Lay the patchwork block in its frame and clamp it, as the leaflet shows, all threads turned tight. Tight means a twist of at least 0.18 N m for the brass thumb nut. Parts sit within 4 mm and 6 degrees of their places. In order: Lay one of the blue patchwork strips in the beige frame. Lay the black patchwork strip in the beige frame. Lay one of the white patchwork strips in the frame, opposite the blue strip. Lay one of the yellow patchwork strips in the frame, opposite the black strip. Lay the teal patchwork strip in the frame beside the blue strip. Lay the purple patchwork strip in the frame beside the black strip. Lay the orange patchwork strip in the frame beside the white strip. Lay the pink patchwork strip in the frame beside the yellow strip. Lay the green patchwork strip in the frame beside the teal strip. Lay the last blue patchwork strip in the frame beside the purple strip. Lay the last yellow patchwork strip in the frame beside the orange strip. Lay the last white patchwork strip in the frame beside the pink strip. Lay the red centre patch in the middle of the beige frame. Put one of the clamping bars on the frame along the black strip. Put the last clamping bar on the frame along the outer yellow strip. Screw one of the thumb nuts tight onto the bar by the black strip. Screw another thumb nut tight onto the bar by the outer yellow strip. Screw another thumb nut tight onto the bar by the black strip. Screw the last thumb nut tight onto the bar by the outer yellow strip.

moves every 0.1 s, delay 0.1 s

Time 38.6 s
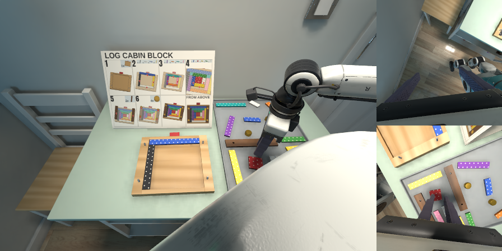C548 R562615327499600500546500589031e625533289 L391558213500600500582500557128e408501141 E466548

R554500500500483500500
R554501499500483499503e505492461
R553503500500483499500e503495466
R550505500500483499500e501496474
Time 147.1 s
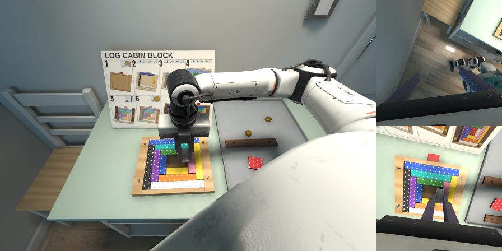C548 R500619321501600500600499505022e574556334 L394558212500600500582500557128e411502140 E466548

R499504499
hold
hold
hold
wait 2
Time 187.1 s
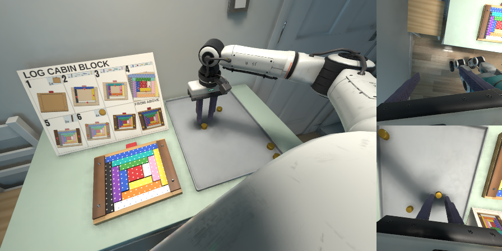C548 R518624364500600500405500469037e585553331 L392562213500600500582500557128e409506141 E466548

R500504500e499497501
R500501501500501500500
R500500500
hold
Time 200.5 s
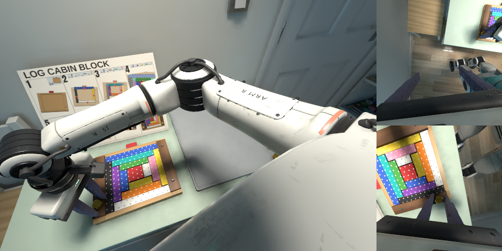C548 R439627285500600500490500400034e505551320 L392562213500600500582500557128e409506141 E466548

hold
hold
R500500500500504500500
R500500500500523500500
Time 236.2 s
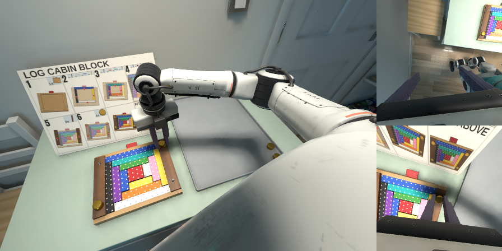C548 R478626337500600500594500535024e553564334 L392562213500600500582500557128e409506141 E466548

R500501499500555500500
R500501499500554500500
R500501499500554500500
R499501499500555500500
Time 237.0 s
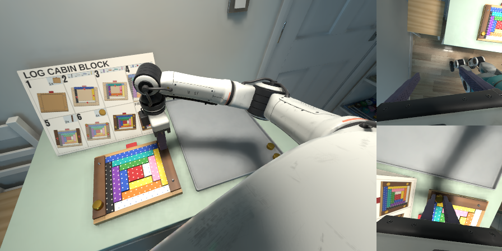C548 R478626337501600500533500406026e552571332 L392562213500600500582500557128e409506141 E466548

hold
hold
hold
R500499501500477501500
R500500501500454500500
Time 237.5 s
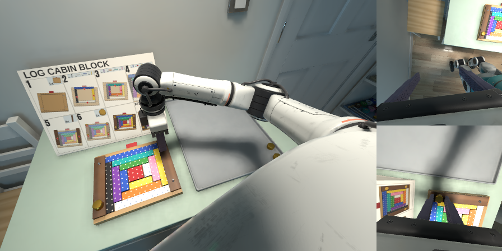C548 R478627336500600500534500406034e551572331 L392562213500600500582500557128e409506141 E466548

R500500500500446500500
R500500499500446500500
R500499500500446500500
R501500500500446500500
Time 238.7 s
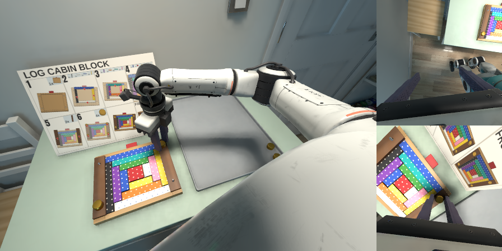C548 R478627337500600501535499594034e553562335 L392562213500600500582500557128e409506141 E466548

R500500500499445500500
R500500500500446500500
R500499500500446500500
R500500500500445500500
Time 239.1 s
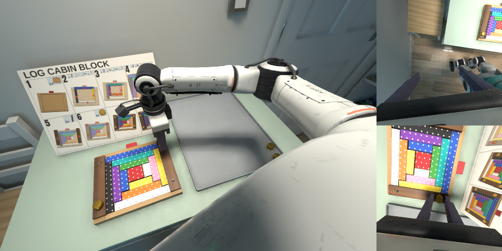C548 R478626337500600500455500589034e553560336 L392562213500600500582500557128e409506141 E466548

R500500500500445500500
R500500500500446500500
R500500500500446500500
R500500500500446500500
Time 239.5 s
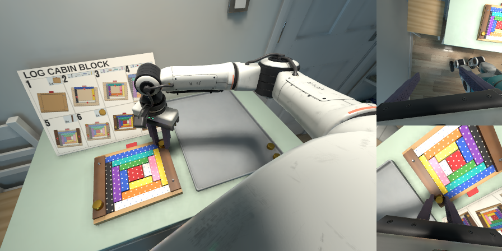C548 R478627337500600500404500527034e553557336 L392562213500600500582500557128e409506141 E466548

R500500500500445500500
R500500500500445500500
R500500500500446500500
R500500500500446499500
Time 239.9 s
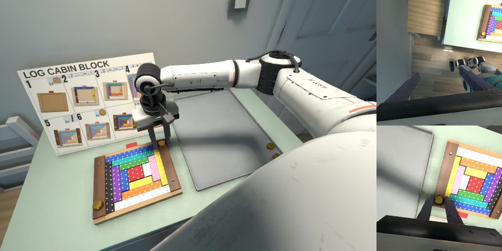C548 R478626337500600500415500448034e553555337 L392562213500600500582500557128e409506141 E466548

R500500500500446500500
R500500500500449500500
R500500500500468500500
R500500500500489500500
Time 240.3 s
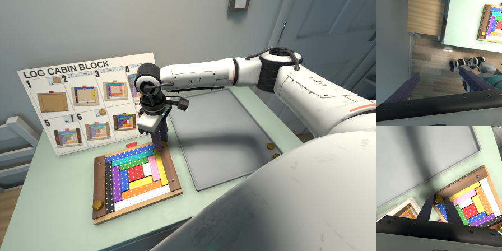C548 R478627337500600500473500404034e553554337 L392562213500600500582500557128e409506141 E466548

R500500500
R500500500501500500465
hold
R500500500500500500500
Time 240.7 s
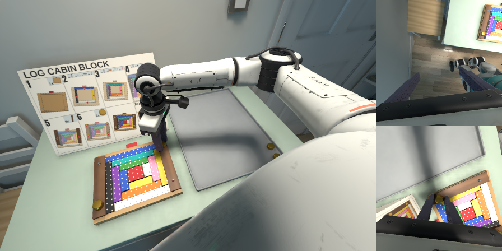C548 R478627336500600500477500403034e553554337 L392562213500600500582500557128e409506141 E466548

hold
hold
hold
R500500500500504500500
R500500500500523500500
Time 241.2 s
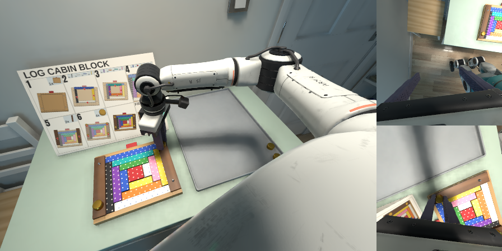C548 R478627337500600500477500403024e553554337 L392562213500600500582500557128e409506141 E466548

R500500500500543500500
R500500500500552500500
R500500500500554500500
R500500500500555501500e501501500
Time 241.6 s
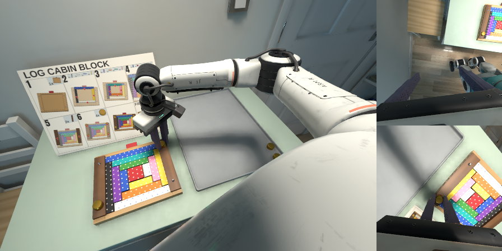C548 R478627337500600500431500428024e553555337 L392562213500600500582500557128e409506141 E466548

R500500500500555501500
R500500500500554500500
R500500500499554500500
R500500500500555501500
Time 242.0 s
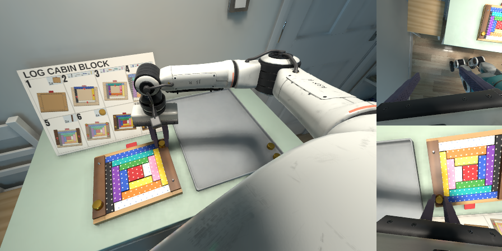C548 R478626337501600500400501502024e553556337 L392561213500600500582500557128e409506141 E466548

R500500500500555501500
R500500500500554500500
R499500500500554500500
R499500500500555501500
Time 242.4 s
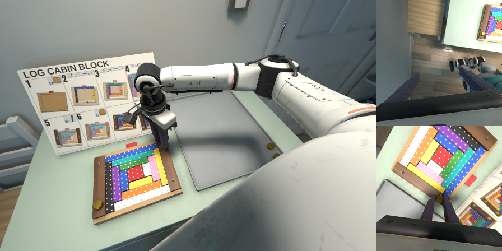C548 R478626337500600500433500574024e553558336 L392561213500600500582500557128e409506141 E466548

R499500500500555501500
R500500500500555500500
R500500500500554500500
R500500500500554500500
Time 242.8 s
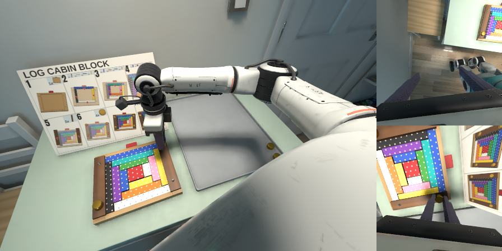C548 R478626337500600500509500600024e553561336 L392561213500600500582500557128e409506141 E466548

R499500500500555500500
R499500500500555500500
R500500500500554500500
R500500500500554500500
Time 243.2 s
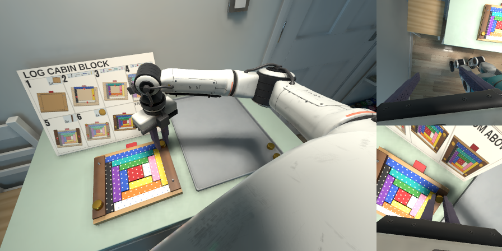C548 R478626337500600500579500561024e553563335 L392561213500600500582500557128e409506141 E466548

R500500500500555500500
R500500500500555500500
R500500500500554500500
R500500500500554500500
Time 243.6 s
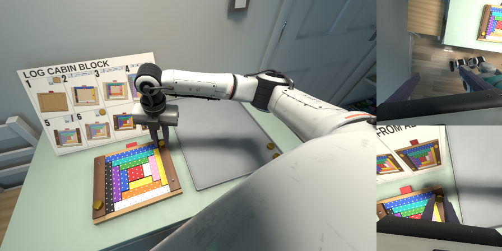C548 R478626337500600500599500484024e553567334 L392561213500600500582500557128e409506141 E466548

R500500500500555500500
R500500500500555500500
R500500500500551500510
R500500500500531500500
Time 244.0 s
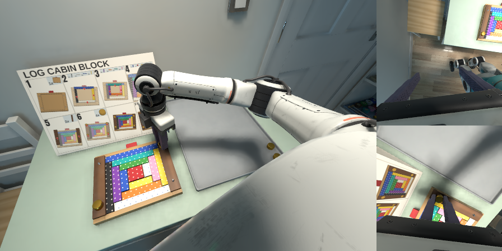C548 R478627337500600500555500417024e552570332 L392562213500600500582500557128e409506141 E466548

R500500500500511500500
hold
hold
hold
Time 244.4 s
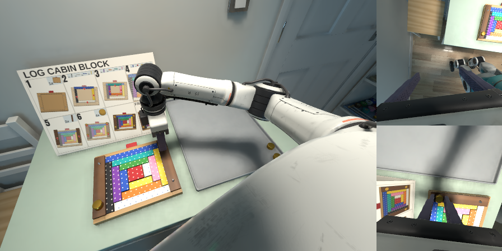C548 R478627337500600500530500404034e552572332 L392562213500600500582500557128e409506141 E466548

hold
hold
R500500500500477500500
R500500500500454500500
R500500500500447500500
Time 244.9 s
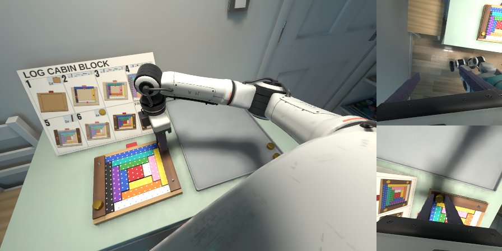C548 R478627337500600500551500414034e552571332 L392562213500600500582500557128e409506141 E466548

R500500500500446500500
R500500500500445500500
R500500500500446500500
R500500500500446500500
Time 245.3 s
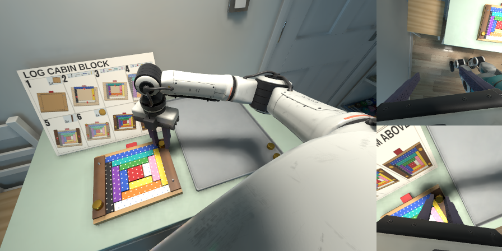C548 R478627337500600500598500479034e553567333 L392562213500600500582500557128e409506141 E466548

R500500500500445500500
R500500500500445500500
R500500500500446500500
R500500500500446500500
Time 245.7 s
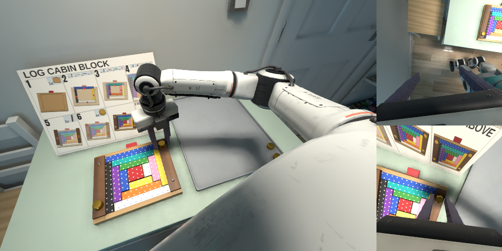C548 R478627336500600500582500557034e553564335 L392562213500600500582500557128e409506141 E466548

R500500500500446500500
R500500500500446500500
R500499500500445500500
R500499500500445500500
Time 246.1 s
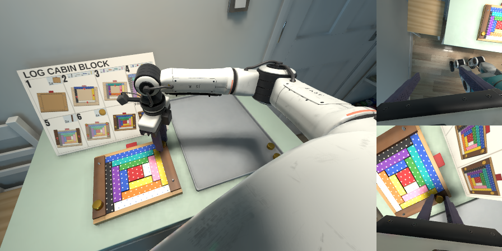C548 R478627337500600500515500599034e553561335 L392562213500600500582500557128e409506141 E466548

R500500500500446500500
R500500500500446500500
R500500500500445500500
R500500500500445500500
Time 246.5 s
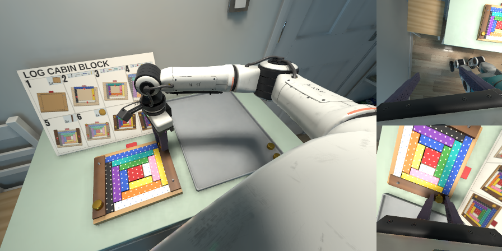C548 R478627337500600500437500578034e553559336 L392562213500600500582500557128e409506141 E466548

R500500500500446500500
R500500500500446499500
R500500500500446499500
R500500500500445500500
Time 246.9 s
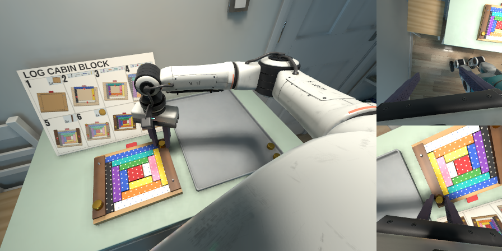C548 R478626337500600500400500507034e553557337 L392561213500600500582500557128e409506141 E466548

R500500500500445500500
R500500500500446500500
R500500500500446500500
R500500500500446500500
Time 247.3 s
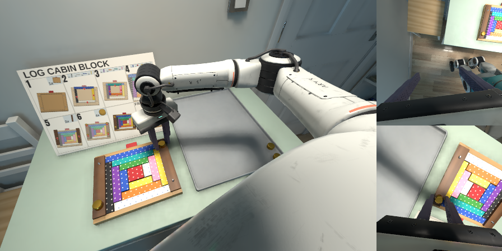C548 R478627337500600500427500432034e553555337 L392562213500600500582500557128e409506141 E466548

R500500500500449500500
R500500500500468499500
hold
R500500500500498500500
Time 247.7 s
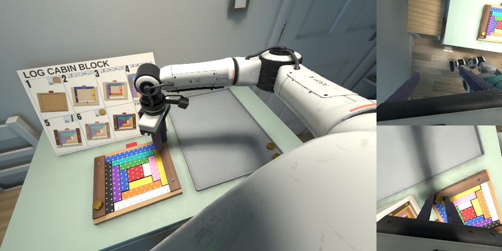C548 R478627336500600500477500403034e553553337 L392562213500600500582500557128e409506141 E466548

R500500500500500500465
hold
hold
hold
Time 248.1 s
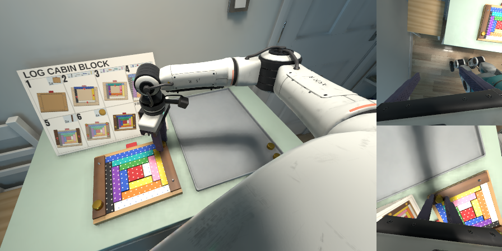C548 R478627337500600500477500403026e553553337 L392562213500600500582500557128e409506141 E466548

hold
hold
R500500500500504501500
R500500500500523501500
R500500500500543500500
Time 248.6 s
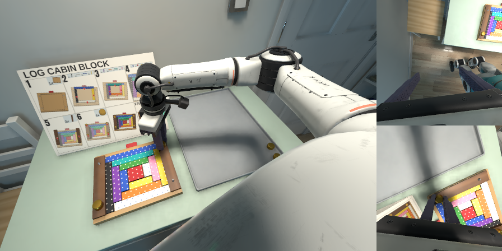C548 R478627337500600500471500404025e553553337 L392562213500600500582500557128e409506141 E466548

R500500500500552500500e499500500
R500500500500554500500
R500500500500555500500
R500500500500555500500
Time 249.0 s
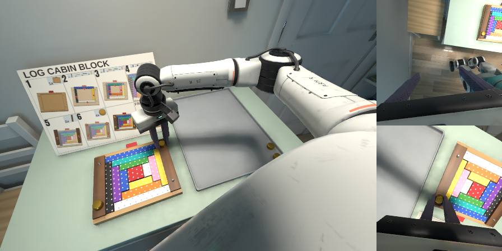C548 R478627337500600500412500452025e553554337 L392561213500600500582500557128e409506141 E466548

R500500500500554500500
R500500500500554500500
R500500500500555500500
R500500500500555500500
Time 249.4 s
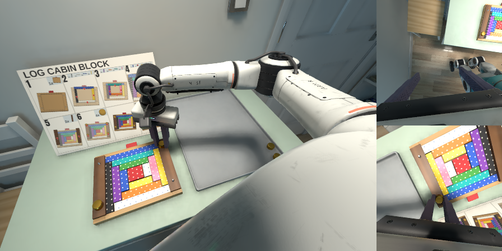C548 R478627337500600500405500532025e553556337 L392561213500600500582500557128e409506141 E466548

R500500500500554500500
R500500500500554500500
R500500500500555500500
R500500500500555500500
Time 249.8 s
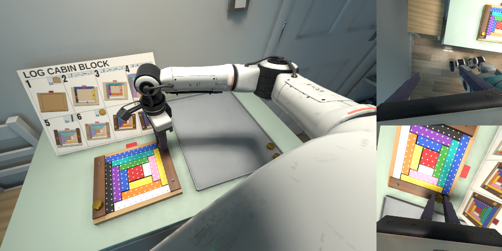C548 R478627337500600500459500591025e553559336 L392561213500600500582500557128e409506141 E466548

R500500500500554500500
R500500500500554500500
R500500500500555500500
R500500500500555500500
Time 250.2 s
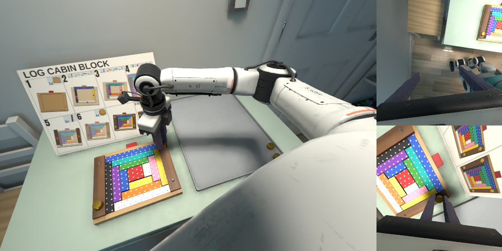C548 R478627337500600500539500592025e553561335 L392561213500600500582500557128e409506141 E466548

R500500500500554500500
R500500500500554500500
R500500500501555500500
R500500500500555500500
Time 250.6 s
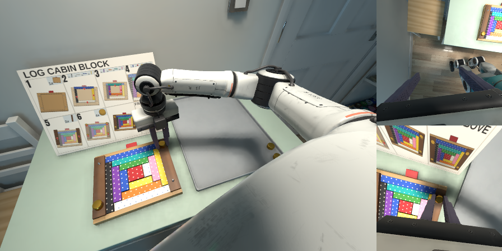C548 R478627337500600500594500535025e553564335 L392561213500600500582500557128e409506141 E466548

R500500500500554500500
R500500500500554500500
R500500500500555500500
R500500500500555500500
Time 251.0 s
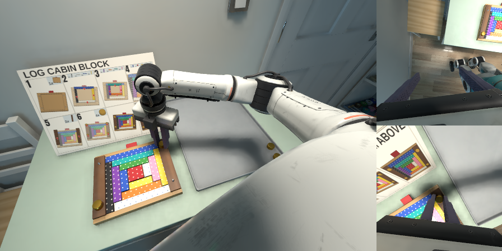C548 R478627337500600500589500455025e553567333 L392561213500600500582500557128e409506141 E466548

R500500500500554500500
R500500500500551500510
R500500500500532500509
R500500500500511500500
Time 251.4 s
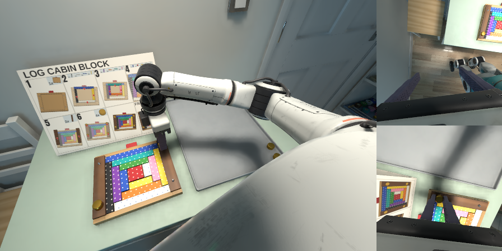C548 R478627337500600500534500406025e552571332 L392561213500600500582500557128e409506141 E466548

hold
hold
hold
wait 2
R500500500500477500500
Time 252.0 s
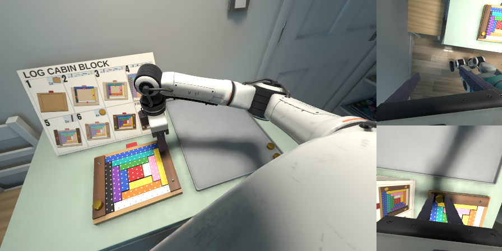C548 R478627337500600500530500405034e552571332 L392562213500600500582500557128e409506141 E466548

R500500500500455500500
R500500500500447500500
R500500500500446500500
R500500500500445500500
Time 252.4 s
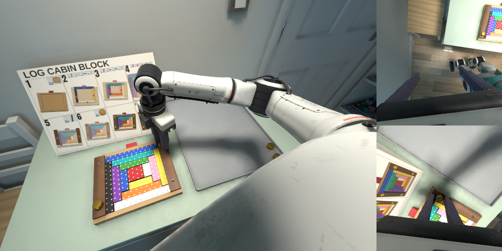C548 R478627337500600500574500433034e552569333 L392562213500600500582500557128e409506141 E466548

R500500500500445500500
R500500500500445500500
R500500500500446500500
R499499500500446500500
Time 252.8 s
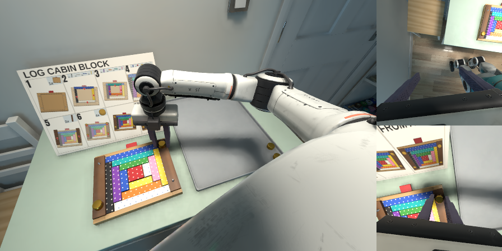C548 R478627336500600500600500510034e553566334 L392562213500600500582500557128e409506141 E466548

R500500500500446500500
R500500500500446500500
R500500500500445500500
R500500500500445500500
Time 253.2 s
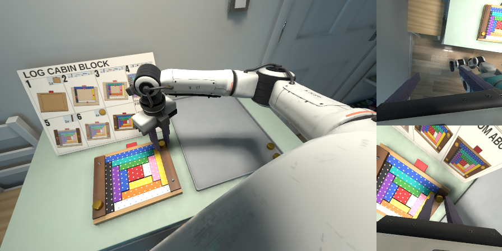C548 R478627337500600500561500579034e553563335 L392562213500600500582500557128e409506141 E466548

R500500500500446500500
R500500500499446500500
R500500500500445500500
R500500500500445500500
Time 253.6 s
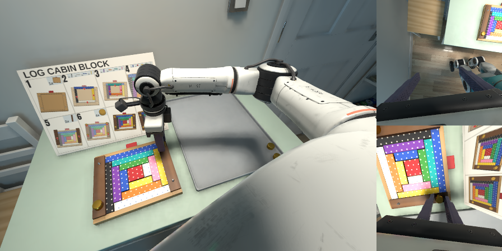C548 R478627336500600500484500599034e553560336 L392562213500600500582500557128e409506141 E466548

R500500500500446500500
R500500500500446500500
R500500500500445500500
R500500500500445500500
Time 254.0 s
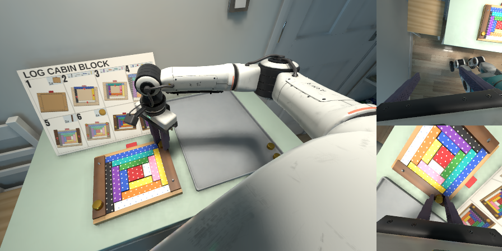C548 R478627337500600500417500555034e553558336 L392562213500600500582500557128e409506141 E466548

R500500500500446499500
R500500500500446499500
R500499500500446500500
R500500500500446500500
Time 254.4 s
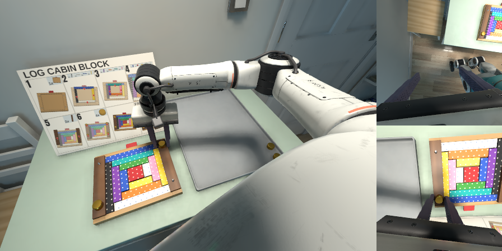C548 R478627337500600500403500477034e553556337 L392562213500600500582500557128e409506141 E466548

R500500500500445500500
R500500500500445500500
R500500500500449500500
R500500500500469500500
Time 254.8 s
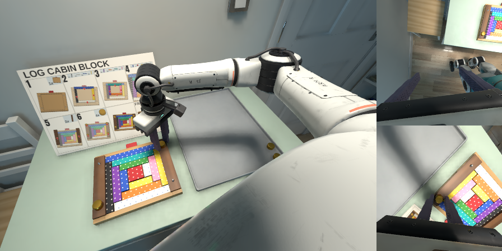C548 R478627337500600500451500413034e553554337 L392562213500600500582500557128e409506141 E466548

R500500500500489500500
hold
R500500500500500500466
hold
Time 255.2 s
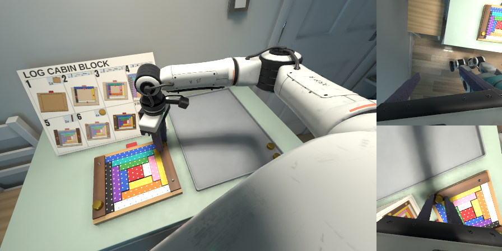C548 R478627336500600500478500403034e553553337 L392561213500600500582500557128e409506141 E466548

hold
hold
hold
hold
R500500500500504500500
